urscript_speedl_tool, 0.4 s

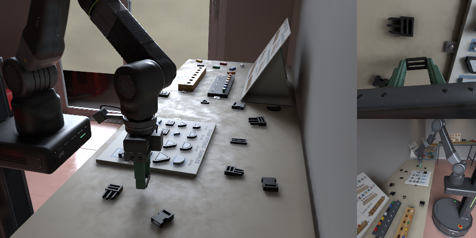R -81 421 618, 0 100 0, 12 0 99, 39. Base. Camera 457, 0 41 91, 100 0 0

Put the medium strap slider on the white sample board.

speedl(in_tool([0.007, 0.180, -0.065, 0.00, 0.00, 0.16]), a=5)
rq_move(190)
set_base([0.000, 0.000, 0.000])
